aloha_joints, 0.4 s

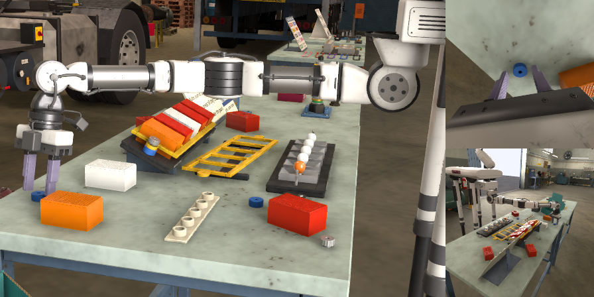R joints -1 89 -87 36 -86 82 142, 918 272 25, 5 18 -98, -96 26 0, 48. Torso joints 628. Base. Camera 314 1334 427, 20 -95 -25, -97 -22 4
[-0.019, 1.549, -1.518, 0.632, -1.509, 1.436, 2.481, 0.44, 0.628, 0.000, 0.000, 0.000]

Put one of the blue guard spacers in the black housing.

[-0.019, 1.536, -1.523, 0.635, -1.513, 1.423, 2.482, 0.44, 0.628, 0.000, 0.000, 0.000]
